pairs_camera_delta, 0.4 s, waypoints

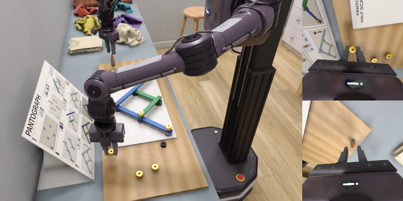R -221 -273 1383, 3 78 63, -77 -38 51, 29. L -142 182 890, 3 77 63, 100 0 -4, 22. Base. Camera 1541, -3 -77 -63

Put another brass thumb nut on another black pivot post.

R: position x=+0 y=+0 z=+0 | L: position x=-3 y=-68 z=+12 rotation rx=-0.1 ry=-9.9 rz=-8.4 grip=-22 | base forward=-1 left=+0 turn_left=+0.0
